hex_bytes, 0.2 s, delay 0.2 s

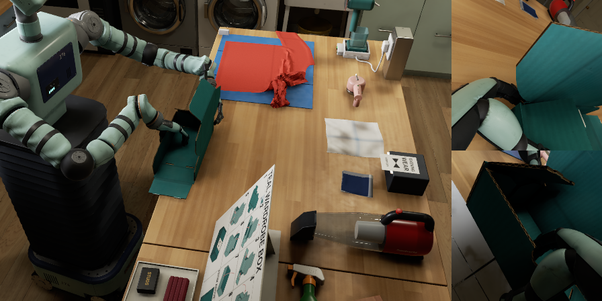R -165 1052 1203, 2 100 1, 99 -2 13, 59, tips 13 3 105, 18 73 105, 4 75 104. L -50 996 1293, -42 26 -87, -83 -49 26, 67, tips 8 0 104, 18 -79 106, 4 -81 105. Base. Camera 1966, 1 67 74, 100 -2 0

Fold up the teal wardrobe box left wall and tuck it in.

80080080080080080040B8008008008008008008008008007EC7FE8248D97D986F34B8128077FB800800800800800800800800800
